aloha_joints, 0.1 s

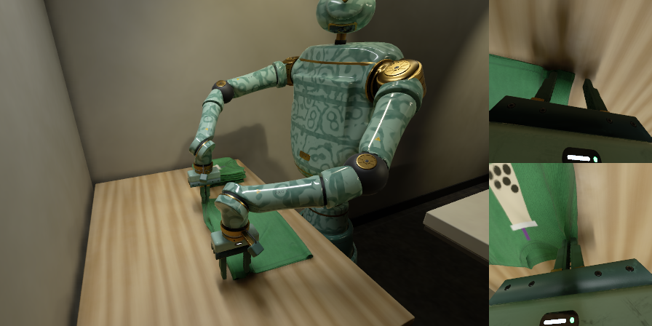R joints 83 17 -116 71 -111 69 -47, 504 -116 36, 0 0 -100, 100 -7 0, 4. L joints 59 29 -69 64 89 -92 -35, 539 241 30, 1 -1 -100, 100 -7 1, 51. Torso joints 392. Base. Camera 741 714 560, -40 -82 -40, -90 43 0
[1.027, 0.505, -1.212, 1.110, 1.555, -1.609, -0.607, 0.46, 1.444, 0.292, -2.029, 1.239, -1.939, 1.198, -0.823, 0.04, 0.392, 0.000, 0.000, 0.000]

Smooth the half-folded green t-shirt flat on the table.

[1.048, 0.505, -1.213, 1.141, 1.578, -1.649, -0.563, 0.46, 1.444, 0.291, -2.029, 1.239, -1.941, 1.197, -0.821, 0.00, 0.392, 0.000, 0.000, 0.000]
